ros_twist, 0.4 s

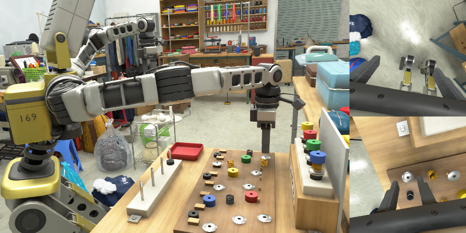R 561 -382 49, 0 0 -100, -65 -76 0, 38. L 403 199 212, 0 0 -100, 0 -100 0, 110. Base. Camera 32 -1014 377, 35 89 -27, 92 -38 -6

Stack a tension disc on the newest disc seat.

right_twist: {linear: {x: 0.001, y: -0.001, z: -0.052}, angular: {x: 0.00, y: 0.00, z: 0.00}}
right_gripper: {position: 0.038}
left_twist: {linear: {x: 0.000, y: 0.000, z: 0.000}, angular: {x: 0.00, y: 0.00, z: 0.00}}
left_gripper: {position: 0.110}
cmd_vel: {linear: {x: 0.000, y: 0.000}, angular: {z: 0.000}}
